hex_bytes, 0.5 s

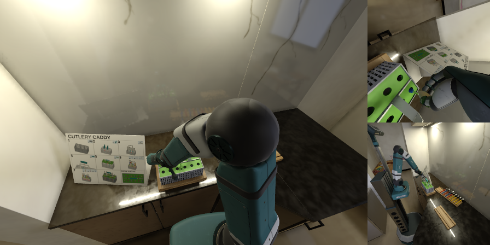R -123 642 407, 17 76 63, -98 21 1, 9, tips 15 35 124, 24 60 125, 6 58 125. Base. Camera 820, 0 69 72, 100 0 0

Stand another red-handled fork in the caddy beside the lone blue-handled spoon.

5C271E6C68708047DABFE7FF7A57FF80185980180D856800800800800
